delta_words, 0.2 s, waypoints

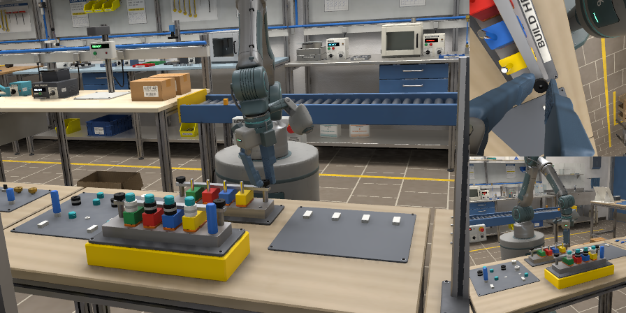R 59 412 1348, 13 99 9, 85 -16 51, 24. Base. Camera 496, -2 25 97, 100 6 0

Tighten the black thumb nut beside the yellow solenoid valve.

R right 2 near 5 cw 29 close 11 B500500500
